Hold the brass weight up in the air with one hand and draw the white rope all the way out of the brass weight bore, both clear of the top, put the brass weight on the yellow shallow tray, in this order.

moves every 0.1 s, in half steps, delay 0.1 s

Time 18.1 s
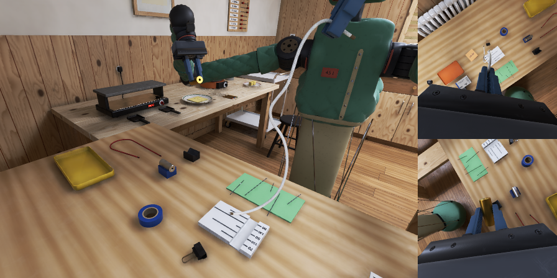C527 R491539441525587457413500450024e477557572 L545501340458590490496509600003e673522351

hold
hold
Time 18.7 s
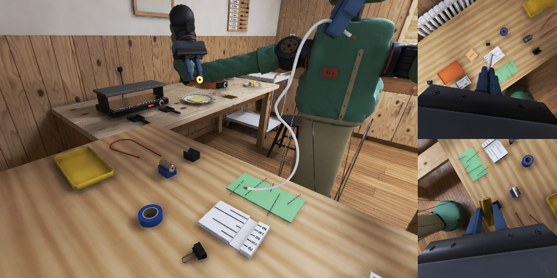C527 R491539441525587457413500450024e477557572 L545501340458590490496509600003e673522351

hold
hold
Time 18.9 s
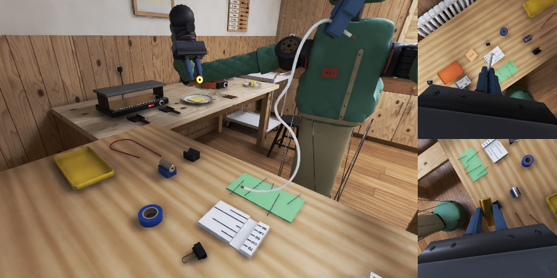C527 R491539441525587457413500450024e477557572 L545501340458590490496509600003e673522351

hold
hold
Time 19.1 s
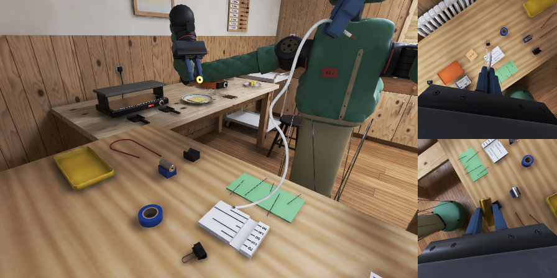C527 R491539441525587457413500450024e477557572 L545501340458590490496509600003e673522351

hold
hold
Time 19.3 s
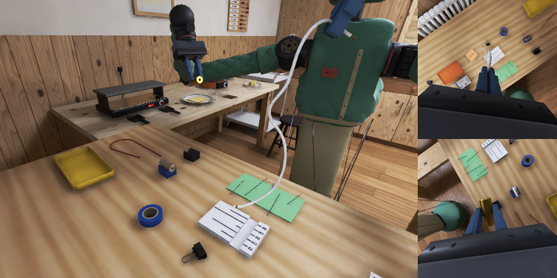C527 R491539441525587457413500450024e477557572 L545501340458590490496509600003e673522351

hold
hold
